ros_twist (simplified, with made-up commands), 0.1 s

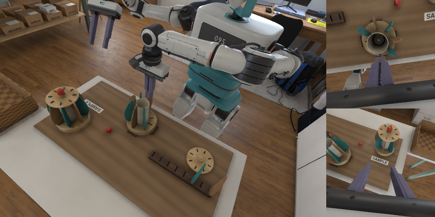R 482 -375 282, 52 26 -81, 44 -90 0, 56. L 433 -93 159, 0 0 -100, 23 -97 0, 3. Base. Camera 792 270 656, -53 -41 -75, -70 70 11

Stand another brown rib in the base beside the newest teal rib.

right_twist: {linear: {x: 0.000, y: 0.000, z: 0.000}, angular: {x: 0.00, y: 0.00, z: 0.00}}
right_gripper: {position: 0.056}
left_twist: {linear: {x: 0.002, y: 0.000, z: -0.022}, angular: {x: 0.00, y: 0.00, z: 0.00}}
left_gripper: {position: 0.000}
cmd_vel: {linear: {x: 0.000, y: 0.000}, angular: {z: 0.00}}
